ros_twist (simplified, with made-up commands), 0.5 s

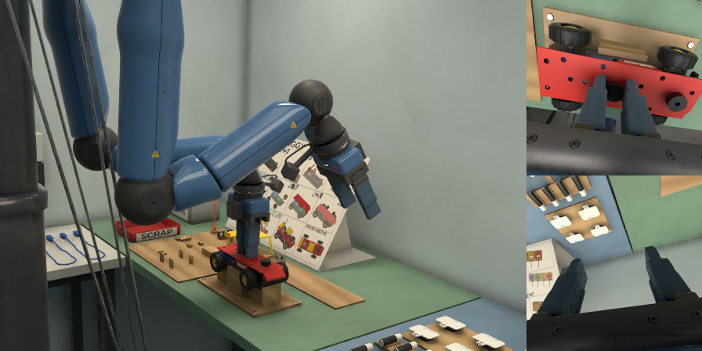R 439 -281 259, 50 -7 -87, 14 99 0, 68. L 387 6 95, 0 0 -100, 0 -100 0, 21. Base. Camera -414 -1189 595, 56 80 -23, 82 -57 2

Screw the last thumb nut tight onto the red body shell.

right_twist: {linear: {x: 0.000, y: 0.000, z: 0.000}, angular: {x: 0.00, y: 0.00, z: 0.00}}
right_gripper: {position: 0.068}
left_twist: {linear: {x: -0.002, y: -0.001, z: 0.000}, angular: {x: 0.00, y: 0.00, z: -0.63}}
left_gripper: {position: 0.000}
cmd_vel: {linear: {x: 0.000, y: 0.000}, angular: {z: 0.000}}
